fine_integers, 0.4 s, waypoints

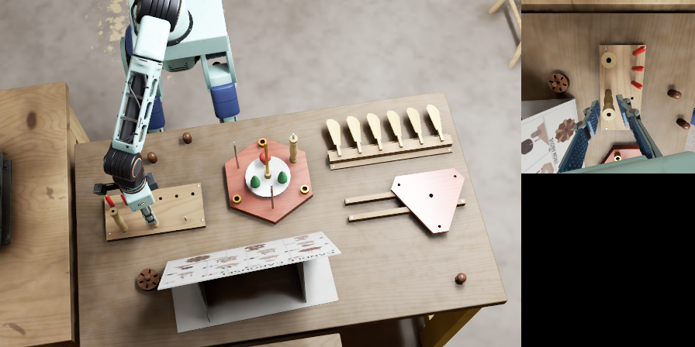R 577 -114 119, -1 0 -100, -97 -24 0, 39. Base. Camera 1294 134 1747, -43 3 -90, 16 99 -4
57710,-11389,11867,24741,-19352,-109,3857,0,0,0

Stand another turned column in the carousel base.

57713,-11376,11832,24798,-19401,-21,0,0,0,0
